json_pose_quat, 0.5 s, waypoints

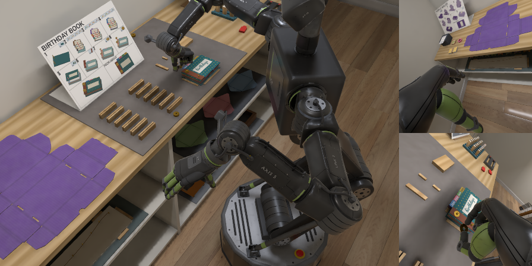R 407 -367 906, 0 0 -100, -56 -83 0, 6, tips 17 32 106, 18 61 108, 7 44 67, -10 41 60, -21 40 54. L 400 389 1100, 0 0 -100, -100 0 0, 96, tips 15 12 123, 21 -106 124, 4 -106 125, -13 -107 122, -28 -104 102. Base. Camera 405 1038 1990, -3 -69 -73, -100 7 -2
{"right": {"position": [0.407, -0.367, 0.906], "rotation": [0.001, -0.956, 0.292, -0.002], "gripper": 0.006, "thumb": [0.017, 0.032, 0.106], "index": [0.018, 0.061, 0.108], "middle": [0.007, 0.044, 0.067], "ring": [-0.010, 0.041, 0.060], "little": [-0.021, 0.040, 0.054]}, "left": {"position": [0.400, 0.389, 1.100], "rotation": [0.000, 0.709, -0.706, 0.002], "gripper": 0.096, "thumb": [0.015, 0.012, 0.123], "index": [0.021, -0.106, 0.124], "middle": [0.004, -0.106, 0.125], "ring": [-0.013, -0.107, 0.122], "little": [-0.028, -0.104, 0.102]}, "base": [0.000, 0.000, 0.000]}

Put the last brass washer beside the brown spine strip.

{"right": {"gripper": 0.003, "thumb": [0.018, 0.033, 0.105], "index": [0.018, 0.057, 0.106], "middle": [0.007, 0.044, 0.068]}, "left": {"position": [0.400, 0.389, 1.099], "rotation": [0.001, 0.708, -0.706, 0.002]}, "base": [-0.051, -0.015, -0.038]}
